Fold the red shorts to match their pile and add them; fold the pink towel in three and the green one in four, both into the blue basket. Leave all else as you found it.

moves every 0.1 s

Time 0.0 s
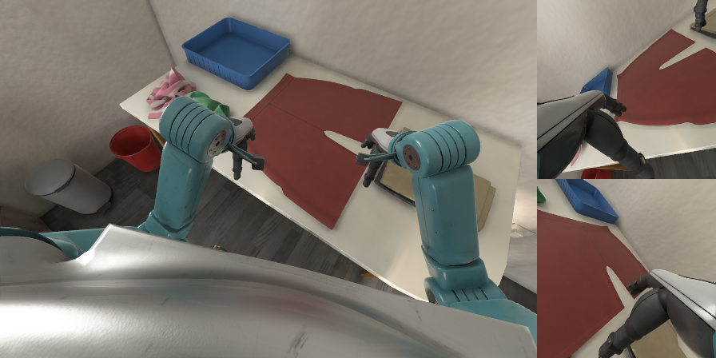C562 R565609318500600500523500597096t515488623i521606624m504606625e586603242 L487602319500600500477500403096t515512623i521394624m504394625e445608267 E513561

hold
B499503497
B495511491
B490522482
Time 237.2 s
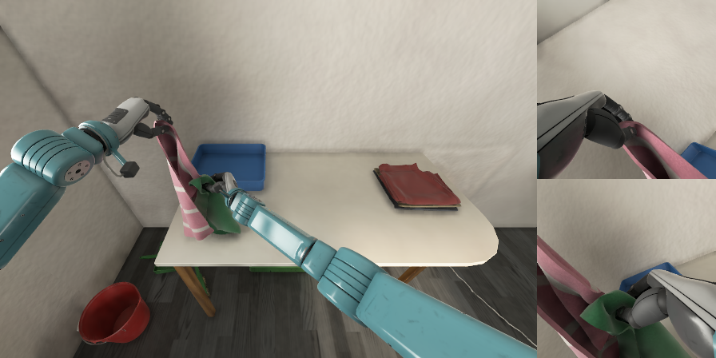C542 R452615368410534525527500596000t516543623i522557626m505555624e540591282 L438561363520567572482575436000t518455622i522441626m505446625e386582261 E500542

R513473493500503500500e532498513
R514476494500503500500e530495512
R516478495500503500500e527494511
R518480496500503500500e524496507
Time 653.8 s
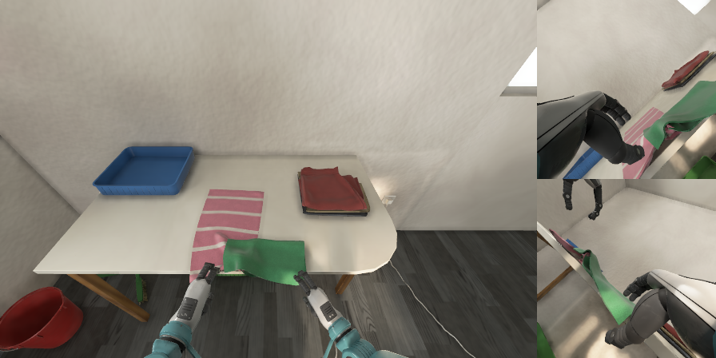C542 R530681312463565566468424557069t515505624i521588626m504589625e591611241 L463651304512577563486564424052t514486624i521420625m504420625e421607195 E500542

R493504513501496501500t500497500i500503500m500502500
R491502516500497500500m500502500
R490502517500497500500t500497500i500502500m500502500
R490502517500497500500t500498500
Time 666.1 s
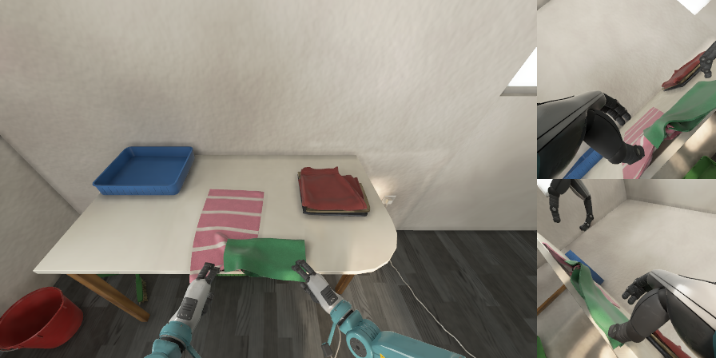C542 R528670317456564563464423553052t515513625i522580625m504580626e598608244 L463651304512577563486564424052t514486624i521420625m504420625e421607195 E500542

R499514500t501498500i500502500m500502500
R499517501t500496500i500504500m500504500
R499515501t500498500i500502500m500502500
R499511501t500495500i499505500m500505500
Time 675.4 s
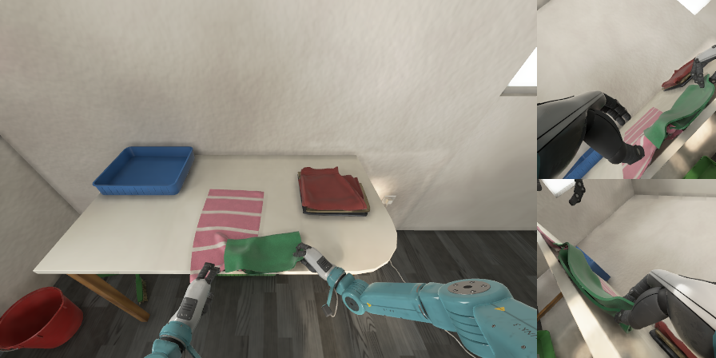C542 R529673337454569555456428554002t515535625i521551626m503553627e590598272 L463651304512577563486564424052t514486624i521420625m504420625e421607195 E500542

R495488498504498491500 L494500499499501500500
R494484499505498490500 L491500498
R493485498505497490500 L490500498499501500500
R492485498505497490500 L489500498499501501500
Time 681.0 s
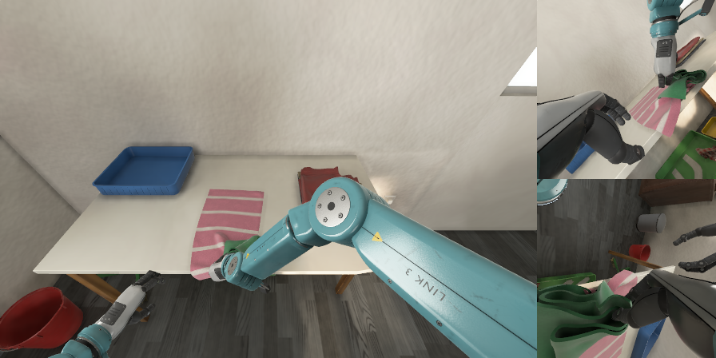C542 R470660327503561579413541472000t520536625i521551626m506550625e532562296 L424655299514585551477553418052t514486624i521420625m504420625e407598190 E500542

hold
hold
hold
hold
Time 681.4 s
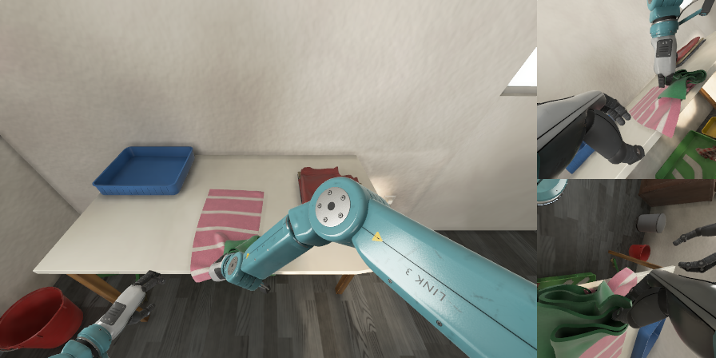C542 R470660327503561579413541472000t520536625i521551626m506550625e532562296 L424655299514585551477553418052t514486624i521420625m504420625e407598190 E500542

hold
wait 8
R499500500t499532485i498481490m499493495
Rt496514495i499496497m499502498e503503500
Rt495502499i500505499m499507500
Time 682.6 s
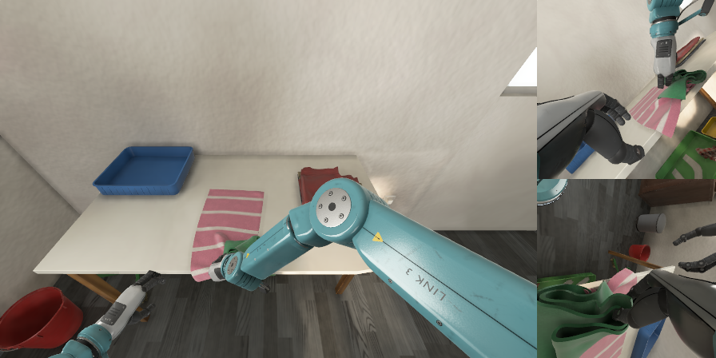C542 R470660328503561579413541472002t520537625i521554626m504553625e533563296 L424655299514585551477553418052t514486624i521420625m504420625e408598190 E500542

Rt495500499i500504499m500506500
Rt495499499i500503499m500505501
Rt496498499i500503499m500504500
Rt497497499i500504499m500505500
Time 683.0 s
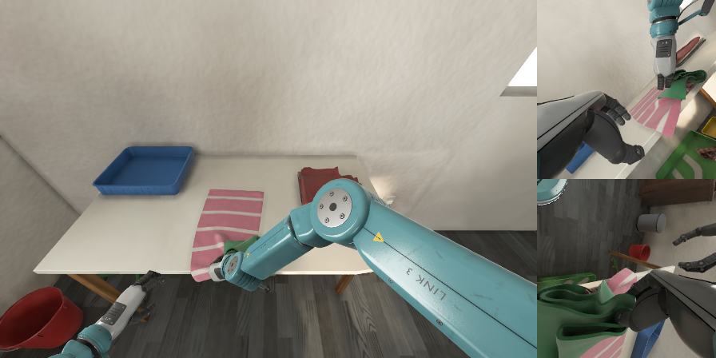C542 R470660328503561579413541472010t514535624i521559625m504560625e533563296 L424655299514585551478553418052t514486624i521420625m504420625e408598190 E500542

R499500499t498495499i500504500e504503501
Rt501495500i500504501m500503500e505505501
R500500499t502495501i500504501m500503500
R500499499t502496501i500504500m500504500e505503501
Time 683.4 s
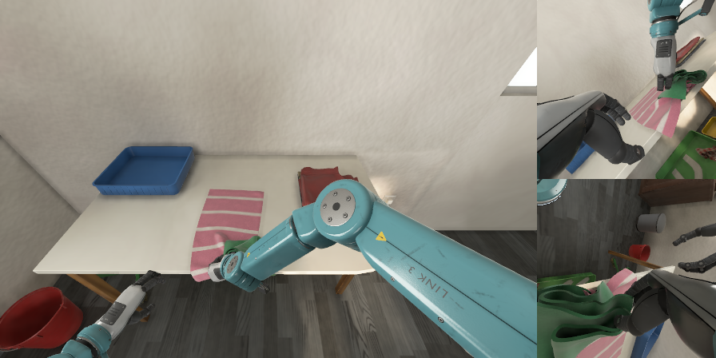C542 R469660327503561579413541472020t515529624i521564625m504564625e534564296 L424654299514585551477553418052t514486624i521420625m504420625e407598190 E500542

R500499498t501496500i500504500m500504500e506504501 L500500500
R500499498t500496500i500505500m500504500e505504501
R500498499i500503500e505503501
R499497496t500497500i500503500m500503500e505502501
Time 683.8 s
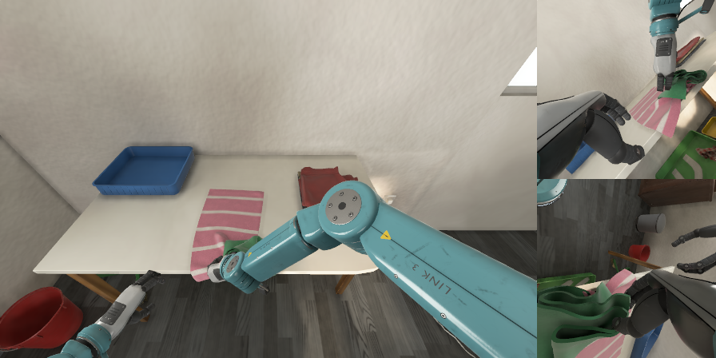C542 R469659326504561579413541472029t515525624i521569625m504569625e537566296 L424654299514585551477553418052t514486624i521420625m504420625e407598190 E500542

R500495493t500496500i500503500m500503500e506501502
R500492489m500503500e509501502
R501489487t500497500i500503500m500503500e511501503
R500488485e511502503
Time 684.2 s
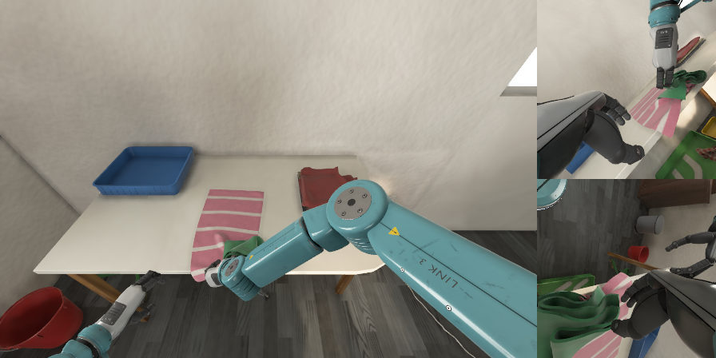C542 R469656322503561579413541472036t515522624i521572625m504572625e540566297 L424655299514585551478553418052t514486624i521420625m504420625e407598190 E500542

R500489485t500497500i500502500m500502500e511504502
R500489487e509503501
R500490490500501502500i500502500m500502500e510504501
R501493494498504507500e518513500
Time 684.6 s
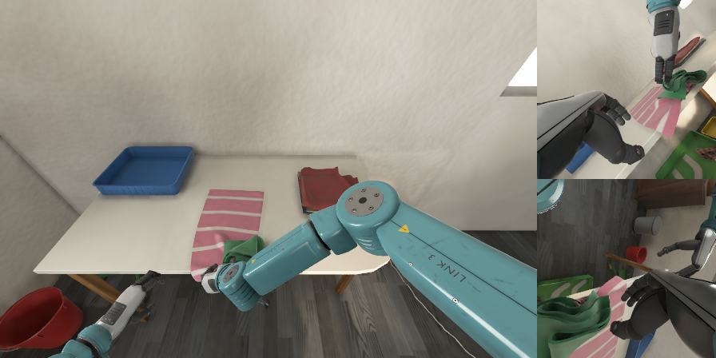C542 R469651317503561579412539473041t515519624i521575625m504575625e545568298 L424655299514585551478553418052t514486624i521420625m504420625e408598190 E500542

R503495496497507512500t500499500m500502500e528523497
R506494497497508514500i500501500m500501500e534528493
R509494498498508515500t500498500i500501500m500501500e535529490
R512495498498508515500e534525489
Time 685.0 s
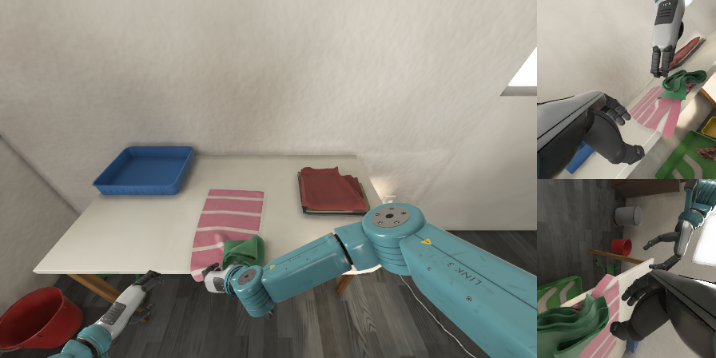C542 R472649315499565576403519483043t515518624i521576625m504576625e557578296 L424654299514585551478553418052t514486624i521420625m504420625e407598190 E500542

R513495498497508515500t500498500i500501500m500501500
R514495499497508514500i500501500m500501500
R515496499498509514500t501498500i500502500m500502500
R515497498498509515500
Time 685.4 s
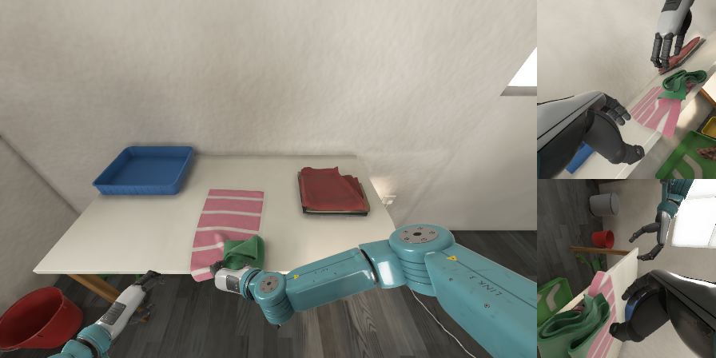C542 R478647314495568573400497495047t515516624i521577625m504578625e570586290 L424654299514585551477553418052t514486624i521420625m504420625e407598190 E500542

R516497498497508515500
R516497499497508515500t500499500i500501500
R516498499498508515500t500499500i500501500m500501500
R514499498498508514500t500499500i500501500
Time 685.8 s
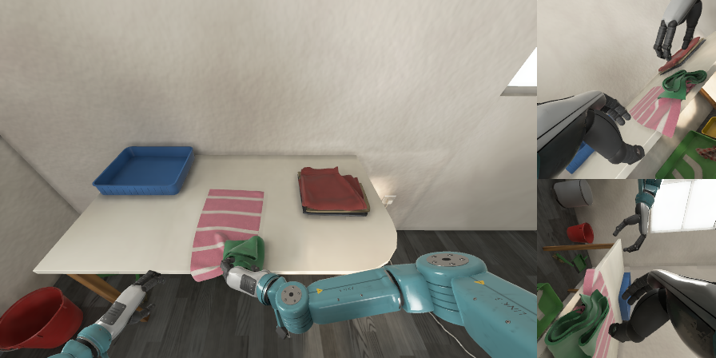C542 R484646314488569572403476507049t515515624i521578625m504579625e582593282 L424654299514585551477553418052t514486624i521420625m504420625e407598190 E500542

R513499499497508514500t500499500i500501500m500501500e517513479
R512499499495509515500t500499500i500501500m500501500e515511480
R512500500493509515500t500499500i500501500m500501500
R512501499492509515500
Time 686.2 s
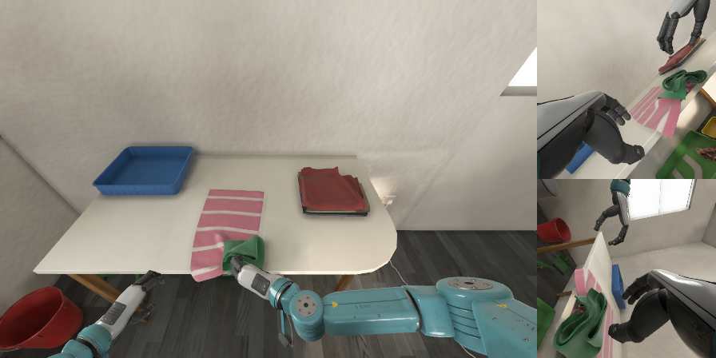C542 R489646313482572567412457522051t515514624i521579625m504580625e588598273 L424655299514585551477553418052t514486624i521420625m504420625e407598190 E500542

R512501499492509515500t500499500i500501500m500501500
R512501500492509515500
R511501500493509515500t500499500i500501500m500501500
R511502500493510515500t500499500
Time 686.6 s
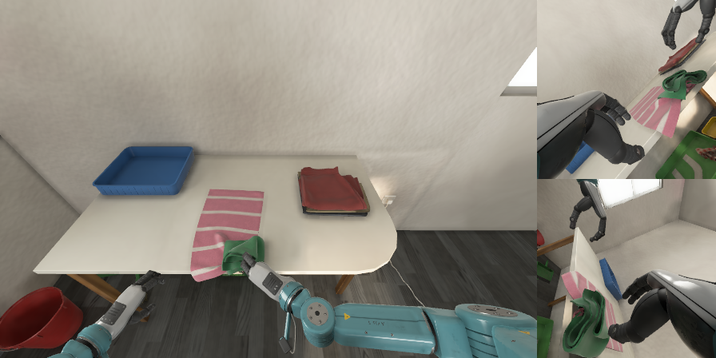C542 R494646313474574562428443539052t515514624i521580625m504581625e593602264 L424655299514585551477553418052t514486624i521420625m504420625e407598190 E500542

R512503499492509515500t500499500i500501500m500501500e507506483
R512503499492509515500t500499500
R511502500492509515500t500499500i500501500m500501500
R511504500492509515500
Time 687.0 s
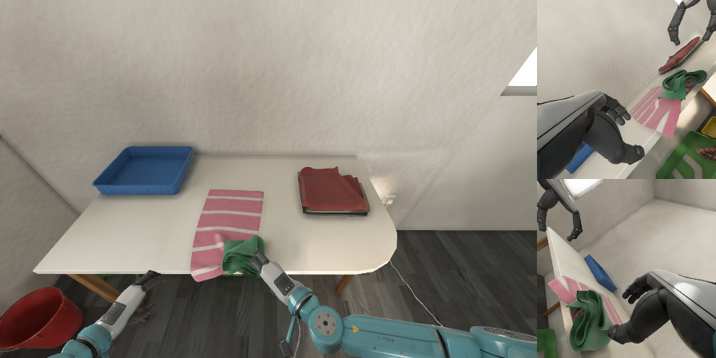C542 R499647312466575557448435555054t515513624i521581625m504582625e596605256 L424654299514585551478553418052t514486624i521420625m504420625e407598190 E500542

R511504500493508513500
R506502500496505508500
hold
hold
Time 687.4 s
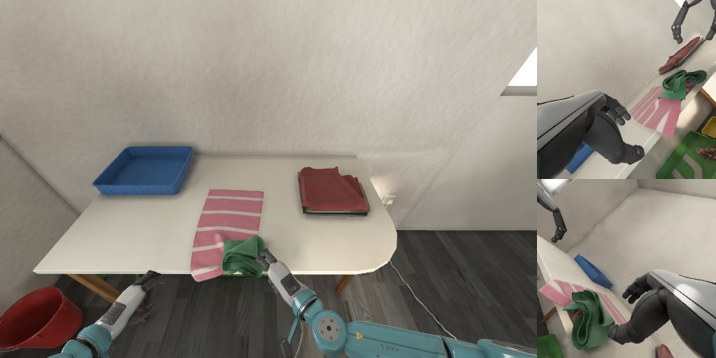C542 R501648312462574555458433561055t515512624i521581625m504582625e596606252 L424654299514585551478553418052t514486624i521420625m504420625e407598190 E500542

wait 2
R501500500 L501500500
R502500500 L502500500 B500502500
R504500500 L504500500 B500504500
R505500500 L505500500 B500506500
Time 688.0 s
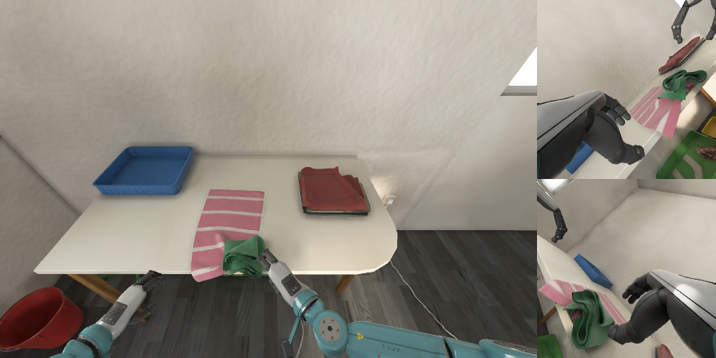C542 R501648312462574555458433561055t515512624i521581625m504582625e597606252 L425654299514585551477553418052t514486624i521420625m504420625e407598190 E500542

R507500500 L507500500 B500507500
R510500500 L509500500 B500509499
R511500500 L511500499 B500510499
R511500500e509494500 L512500500 B500512500
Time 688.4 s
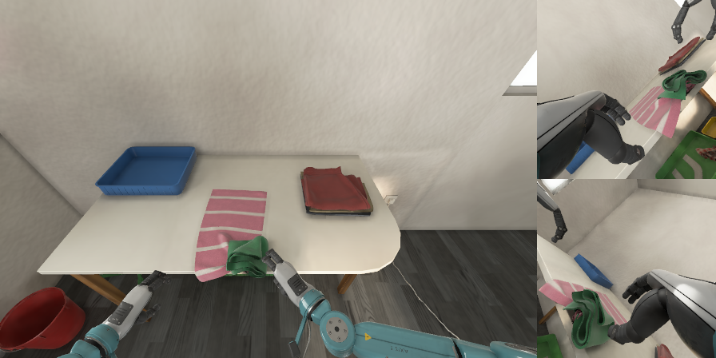C542 R505648312462574555458433561055t515512624i521581625m504582625e600604251 L428654299514585551478553418052t514486624i521420625m504420625e405597191 E500542

R513500500e510493500 L513500500 B500513500
R514500500e511493499 L514500500 B500514499
R515501500 L515500500 B500514499
R515500500 L516499500 B500515500
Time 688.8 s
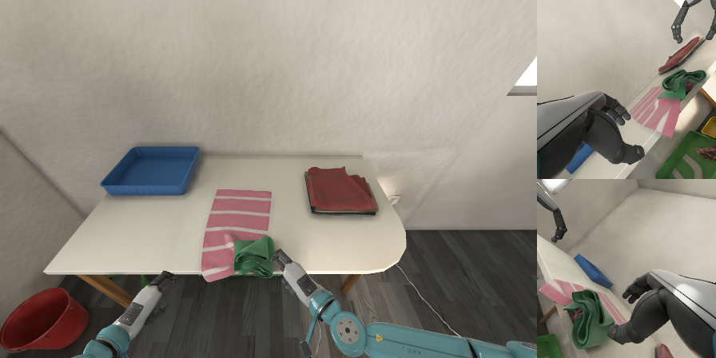C542 R510648312462574555458433561055t515512624i521581625m504582625e604602250 L434655299514585551478553418052t514486624i521420625m504420625e399595194 E500542

R516500500 L516499500 B500516500
R516500500 L516500499 B500516499
R516500500 L516500499 B500516499
R517500500 L517500500 B500516499
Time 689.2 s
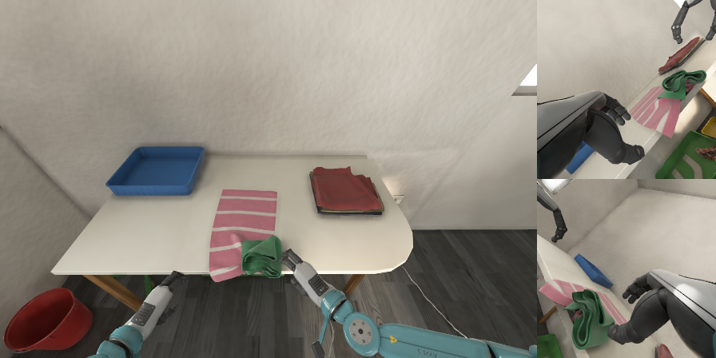C542 R518648312462574555458433561055t515512624i521581625m504582625e609599249 L441654299514585551478553418052t514486624i521420625m504420625e397595198 E500542

R516500501 L516500500 B500515499
R515500501 L515500500 B500514500
R514500500 L515500499e501504505 B500514500
R513500500 L514500500e501504505 B500513499
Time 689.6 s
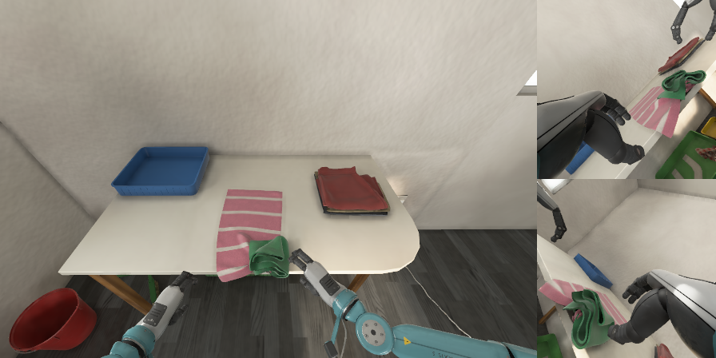C542 R524648312462574555458433561055t515512624i521581625m504582625e613595247 L448654298514585551478553418052t514486624i521420625m504420625e398597200 E500542

R512500500 L511500500e502504504 B500512499
R511500500 L510500500 B500510500
R509501500 L510500500 B500509500
R508500500 L508500500500499500500 B500507500
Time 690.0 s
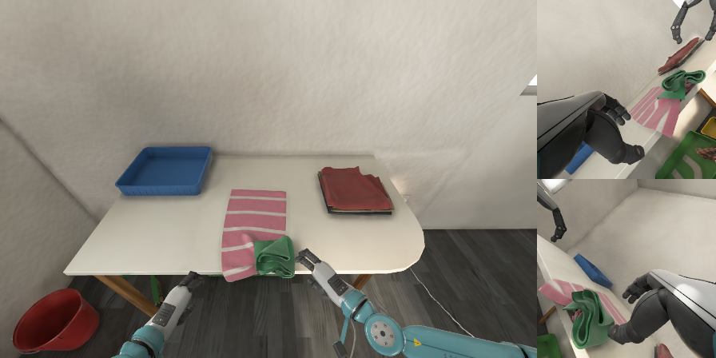C542 R529648312462574555458433561055t515512624i521581625m504582625e616593246 L452654298514585551477553418052t514486624i521420625m504420625e399599201 E500542

R506500500 L505500500 B500505500
R504500500 L504500499 B500504500
hold
L501500500
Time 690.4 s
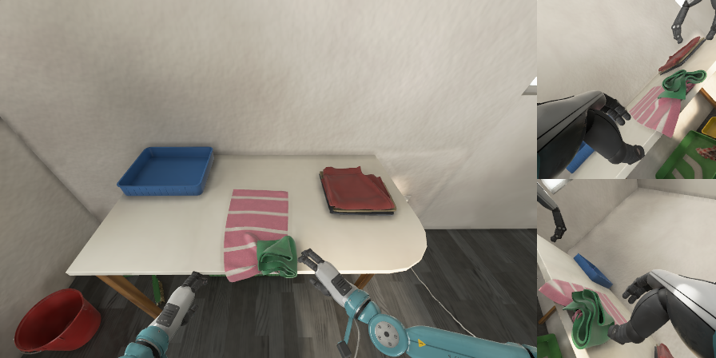C542 R531648312462574555458433561055t515512624i521581625m504582625e617592246 L454654298513585551478553418052t514486624i521420625m504420625e400599201 E500542

hold
hold
R500500500
hold
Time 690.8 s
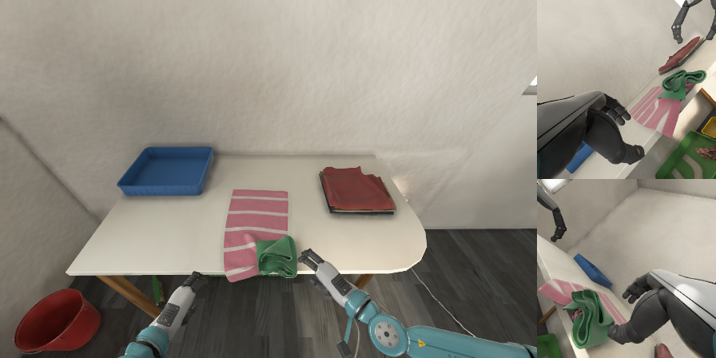C542 R531648312462574555458433561055t515512624i521581625m504582625e617592246 L454654298513585551478553418052t514486624i521420625m504420625e400600201 E500542

hold
hold
R498503511499497499500
R495505522498493499500t500501500i500499500
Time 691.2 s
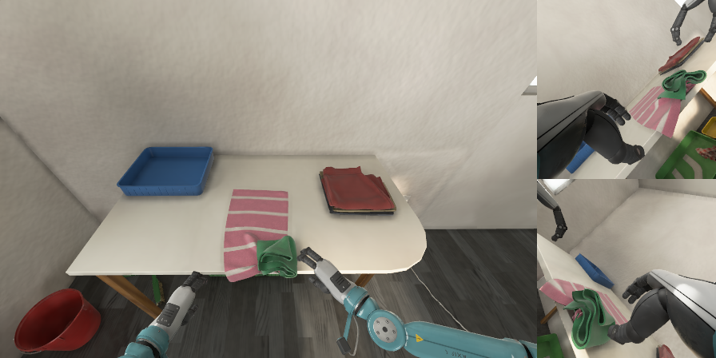C542 R530649315461575553455434560055t515512624i521581625m504582625e616592247 L454654298513585551478553418052t514486624i521420625m504420625e400600201 E500542

R494506526499491499500m500499500
R495507524498491498500m501500500
R495507522498492498500m500498500
R494507520498492498500t500501500i500499500
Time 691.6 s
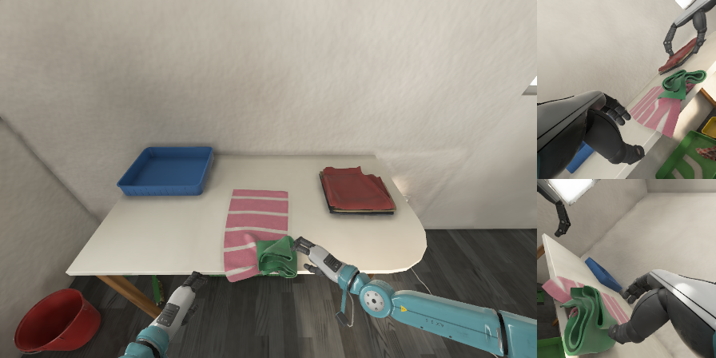C542 R527652325456577546447436555053t515513624i521581625m504581625e613592255 L454654298513585551478553418052t514486624i521420625m504420625e400599201 E500542

R494508516498492498500t500504500i500497500
R495508514498492499500t500501500i500499500
R495509511498493499500
R494508509499495499500
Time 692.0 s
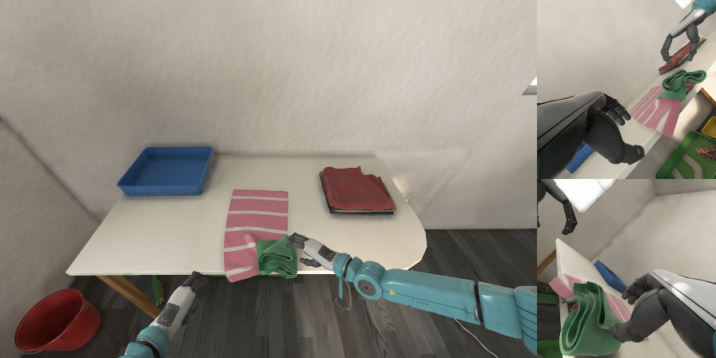C542 R525656330453579539439439551050t515515624i521579625m504580625e609589265 L454654298513585551478553418052t514486624i521420625m504420625e400599201 E500542

R494508508499497499500
R494509507499497499500
R493510506499496499500e487494519
R493509505499496499500e485490524
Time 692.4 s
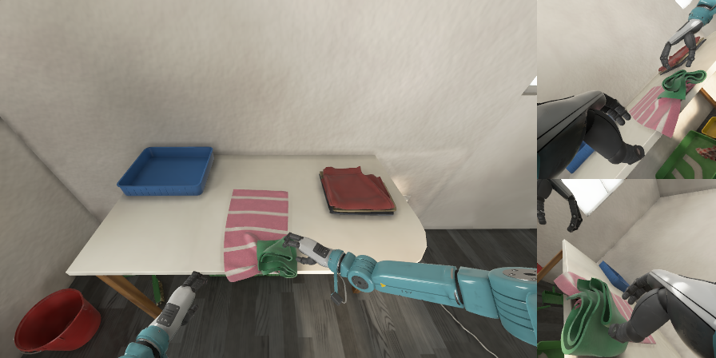C542 R522659333452580536436440548050t515515624i521579625m504580625e604588272 L454654298513585551478553418052t514486624i521420625m504420625e400599201 E500542

R492509503499496499500e482487527
R495509503499497499500e481485527
R499506503e487489518
R501502502500500499500
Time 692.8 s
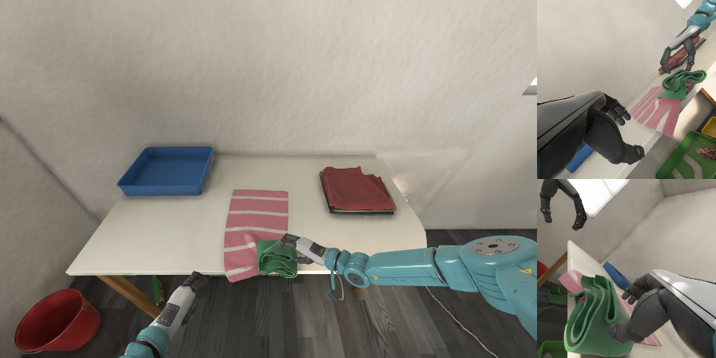C542 R521662333451581534434441546050t515515624i521579625m504580625e597583282 L454654298513585551478553418052t514486624i521420625m504420625e400599201 E500542

hold
hold
hold
R499503501500500499500t500502500i500499500m500499500
R498505501499501498500t500507500i500496500m500498500
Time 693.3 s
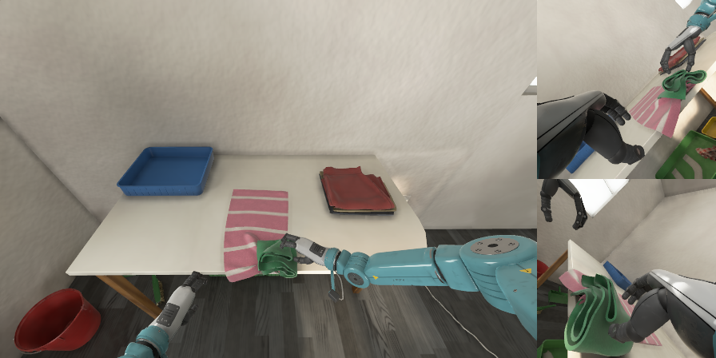C542 R521663334452581534433442546050t515515624i521579625m504580625e597583283 L454654298513585551478553418052t514486624i521420625m504420625e400599201 E500542

R497506501498502498500t500502500i500499500m500499500
R498505502t500508499i500494499m500497499
R499505502499501498500t500499500i500499500m500498500
R499504501499502498500t500506500i500496500m500498500
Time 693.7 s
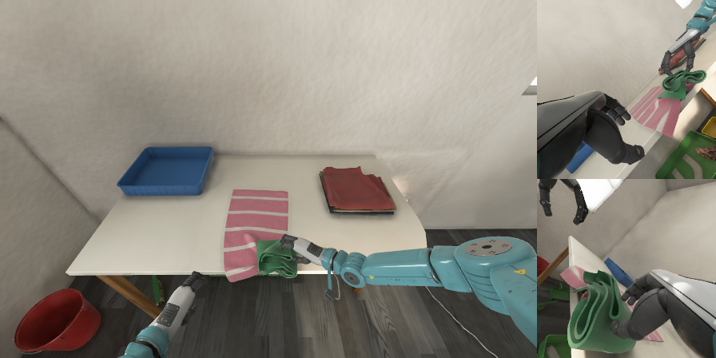C542 R520665334455583533433444549040t515521624i521574625m504577625e596584283 L454654298513585551478553418052t514486624i521420625m504420625e400599201 E500542

R499503500t501517497i500490499m500494499
Rt502529492i499481496m500490498
R500501500t503528490i499480495m500488497
R499502500t502515495i500488497m500491499
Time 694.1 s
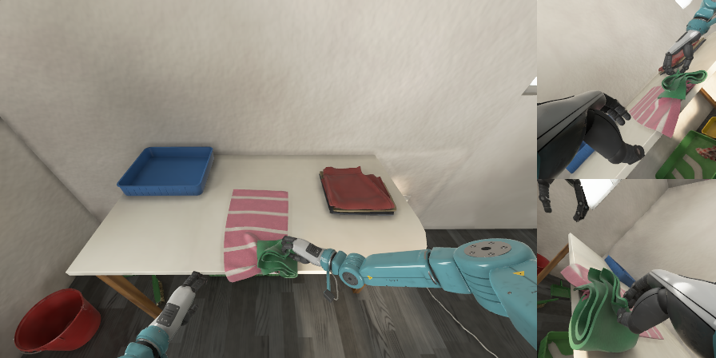C542 R520666334456584533433445550006t516543619i520560622m504567623e595585282 L454654298513585551478553418052t514486624i521420625m504420625e400599201 E500542

Rt500503500i500495499
Rt500499501i500498500m500499501
R500501499t499497502i500498501
R500502499t499497502i500499501m500500501
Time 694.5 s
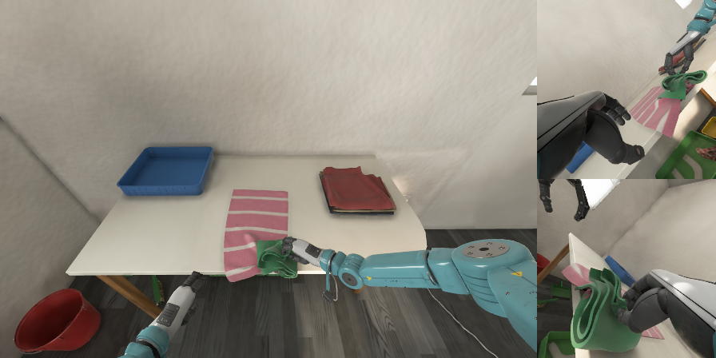C542 R519667334456584533433445550007t516540621i521560624m504564624e595585282 L454654298513585551478553418052t514486624i521420625m504420625e400599201 E500542

Rt500495502i500500501
R499501500t500493502i500503501m500501501
Rt500491502i500505501m500501501
Rt499495502i500502501m500499501
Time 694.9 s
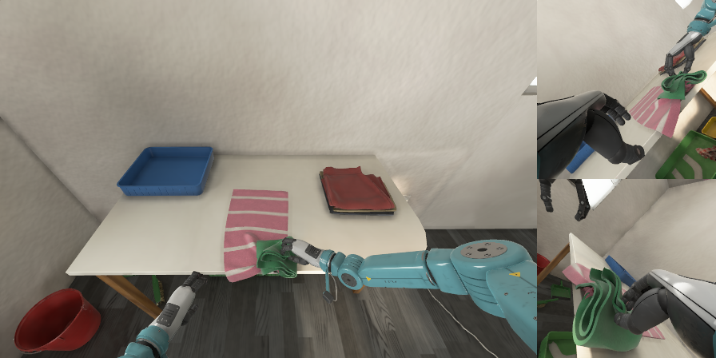C542 R519667334456584533433445550017t516532624i521563625m504565625e594585282 L454654298513585551478553418052t514486624i521420625m504420625e400599201 E500542

hold
R500501500i500499500
Rt501511497i500493498m500496499
Rt502520494i500487496m500493498
Rt502519494
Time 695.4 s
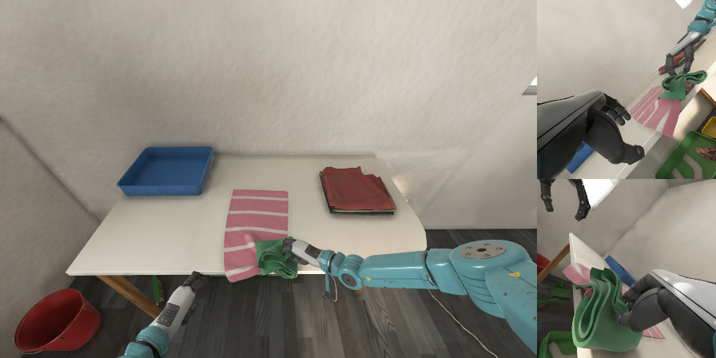C542 R519667334456584533433445550005t515539623i521558624m504560625e594586282 L454654298513585551478553418052t514486624i521420625m504420625e400599201 E500542

Rt502519492i499487495m500493497
hold
R500501499t503524488i499482492m501492496
Rt503524488
Rt504529484i498478490m501490495
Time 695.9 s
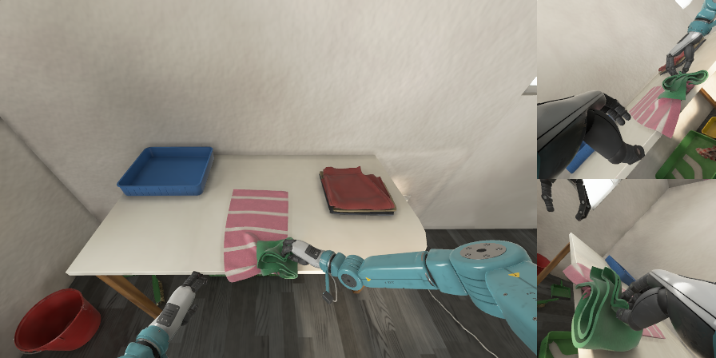C542 R519667334456584533433445550002t516541622i524556624m505558624e594586282 L454654298513585551478553418052t514486624i521420625m504420625e400599201 E500542

Rt504531483m500489495
R500500500i496478490
Ri499477489m500488495
Rt506532482
Ri498476488m501488495
hold
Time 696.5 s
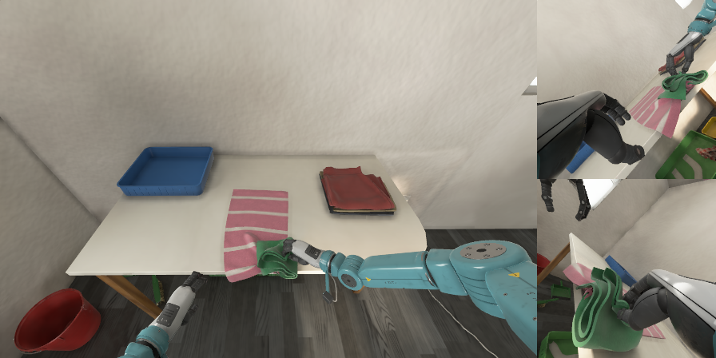C542 R519667334456584533433445550001t514541622i521556625m504558624e594586282 L454654298513585551478553418052t514486624i521420625m504420625e400599201 E500542

Rt506533482
Rm501488494
R500499500499500499500
R499492501498501498500
R498485502497501496500
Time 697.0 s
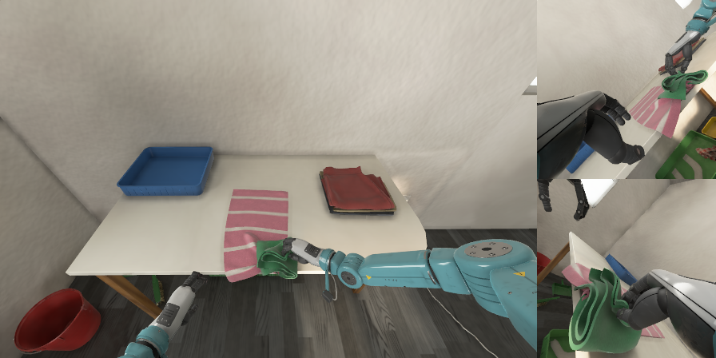C542 R519665334458585532433448552001t515541623i522556625m504558625e595585282 L454654298513585551478553418052t514486624i521420625m504420625e400599201 E500542

R496482503496501495500m500487494
R495483504496501495500
R494485504497502495500
R494487504496502495500t505534481
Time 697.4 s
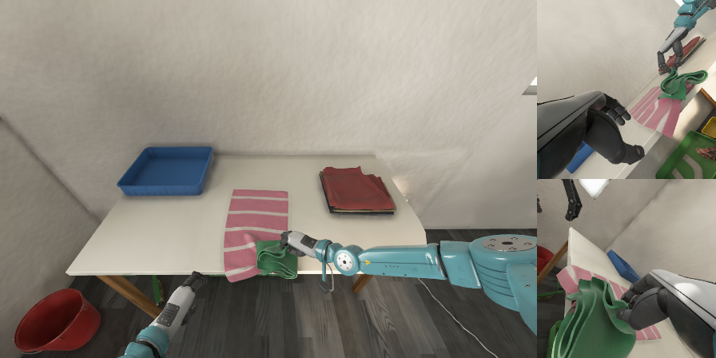C542 R517659336466590528430456556000t515541623i522556625m503557624e599581282 L454654298513585551478553418052t514486624i521420625m504420625e400599201 E500542

R492488504495502495500i497476488
R491490505494503494500
R491492506494504493500
R490492507494504493500
